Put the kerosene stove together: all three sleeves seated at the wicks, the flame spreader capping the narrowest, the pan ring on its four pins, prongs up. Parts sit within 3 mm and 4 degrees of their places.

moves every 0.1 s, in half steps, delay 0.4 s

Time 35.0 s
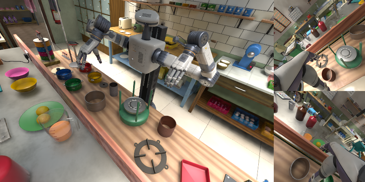C540 R439592405500600500433500426096t515488623i521606624m504606625r487607622l472604602e419566495 L553592384500600500567500574096t515512623i521394624m504394625r487393622l472396602e623604416

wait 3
Re500500500 Le496504495
hold
hold
Re500500500 Le494506494
hold
hold
Re500500500 Le494506494
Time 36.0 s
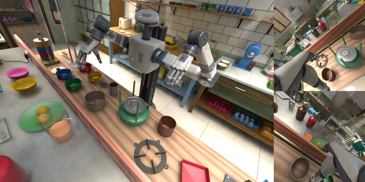C540 R439592405500600500433500426096t515488623i521606624m504606625r487607622l472604602e419566495 L553592384500600500567500574096t515512623i521394624m504394625r487393622l472396602e623604416

hold
hold
Re500500500 Le494506494
hold
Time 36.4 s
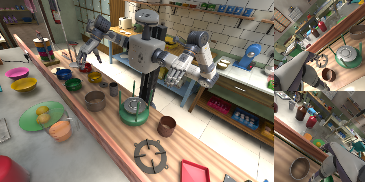C540 R439592405500600500433500426096t515488623i521606624m504606625r487607622l472604602e419566495 L553592384500600500567500574096t515512623i521394624m504394625r487393622l472396602e622605415

Re500500500 Le491508490
hold
Le488508489
hold
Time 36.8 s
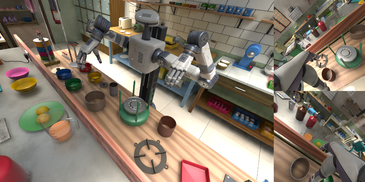C540 R439592405500600500433500426096t515488623i521606624m504606625r487607622l472604602e419566495 L553592384500600500567500574096t515512623i521394624m504394625r487393622l472396602e621606414

hold
hold
hold
R500494500e500494500 L500494500e500496500
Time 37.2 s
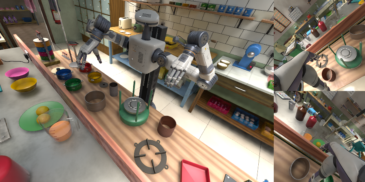C540 R439592405500600500433500426096t515488623i521606624m504606625r487607622l472604602e419566495 L553592384500600500567500574096t515512623i521394624m504394625r487393622l472396602e620608412

R500484500e500482500 L500484500e500484500
R500468500e500468500 L500468500e500470500
R500456500e500458500 L501456502e500456500
R500444500e502450499 L501444502e500444500
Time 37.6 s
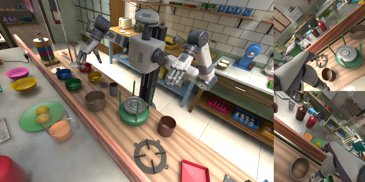C540 R439592405500600500433500426096t515488623i521606624m504606625r487607622l472604602e419566495 L553592384500600500567500574096t515512623i521394624m504394625r487393622l472396602e619608412

R500442500e502448499 L500442500e501442502
R500444500e503446501 L499444498e500442500
R500450500e500450500 L500450500e500450500
R500452500e500452500 L500452500e500452500
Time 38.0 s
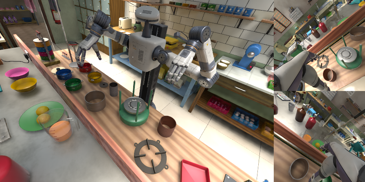C540 R439585405500600500433500426096t515488623i521606624m504606625r487607622l472604602e420561495 L553585384500600500567500574096t515512623i521394624m504394625r487393622l472396602e619603412

R500452500e500452500 L500452500e500452500
R500456500e500454500 L500454500e500454500
R500456500e500454500 L500454500e500454500
R500456500e500456500 L500456500e500456500
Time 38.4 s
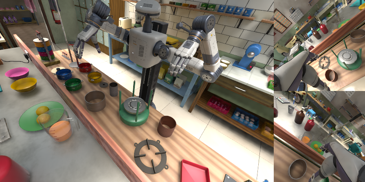C540 R439575405500600500433500426096t515488623i521606624m504606625r487607622l472604602e420551495 L553574384500600500567500574096t515512623i521394624m504394625r487393622l472396602e619592412

R500456500e500456500 L500456500e500456500
R500456500e500456500 L500458500e500458500
R500454500e500454500 L500454500e500456500
R500456500e500454500 L500456500e500456500
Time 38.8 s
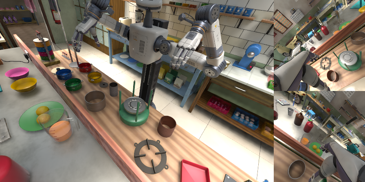C540 R439565405500600500433500426096t515488623i521606624m504606625r487607622l472604602e420539495 L553564384500600500567500574096t515512623i521394624m504394625r487393622l472396602e619580412

R500460500e498458501 L500460500e500460500
R500470500e496462499 L500470500e497470499
R500482500e496476499 L500482500
hold
